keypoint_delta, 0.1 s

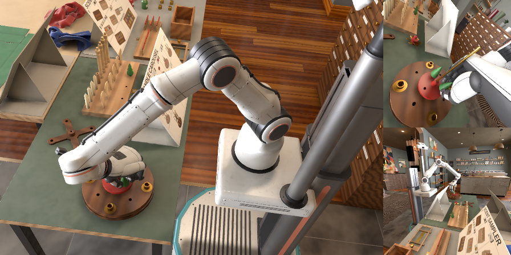R -140 959 628, 5 100 4, 61 -6 79, 16, tips 21 47 176, 34 84 177, 9 85 178, -14 59 87, -29 54 78. Base. Camera 1059, 6 74 67, 100 -9 0

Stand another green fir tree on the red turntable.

R499505500509499510492500487t500504499i500499500m500497499r499500501l501500500 B500500500
